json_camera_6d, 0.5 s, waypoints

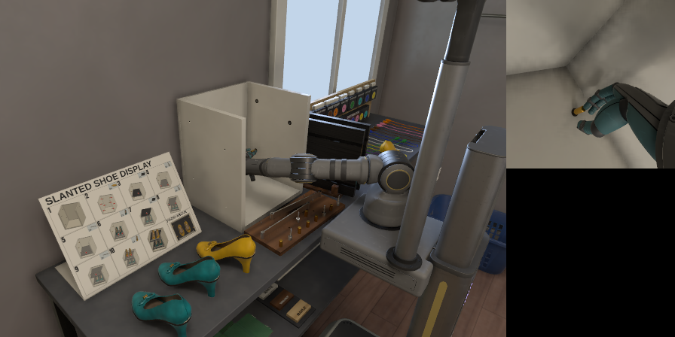R -6 -72 1547, 64 -37 67, -74 -7 67, 21, tips 12 23 104, 20 56 105, 5 57 105. Base. Camera 773, 2 -89 -45
{"arm": {"position": [-0.006, -0.072, 1.547], "rotation": [0.205, 0.927, 0.315, -0.737, -0.066, 0.673], "gripper": 0.021, "thumb": [0.012, 0.023, 0.104], "index": [0.020, 0.056, 0.105], "middle": [0.005, 0.057, 0.105]}, "base": [0.000, 0.000, 0.000]}

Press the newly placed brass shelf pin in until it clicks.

{"arm": {"position": [0.008, -0.078, 1.558], "rotation": [0.206, 0.927, 0.315, -0.731, -0.069, 0.679], "gripper": 0.022, "thumb": [0.013, 0.022, 0.104], "index": [0.020, 0.057, 0.105], "middle": [0.005, 0.056, 0.105]}, "base": [0.000, 0.000, 0.000]}
